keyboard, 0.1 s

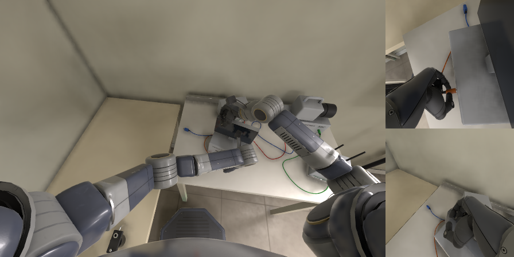R 120 532 397, -44 89 -9, 0 10 99, 3, tips 17 34 106, 18 59 107, 6 44 74, -10 40 66, -21 39 59. L 204 729 283, 52 83 18, 85 -52 -10, 0, tips 15 -37 106, 19 -56 108, 6 -45 63, -11 -43 56, -22 -42 51. Base. Head 0 56. Camera 777, 0 83 56, 100 0 0

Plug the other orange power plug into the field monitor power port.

R> z8 L> d1 r1 w1 i1 q1
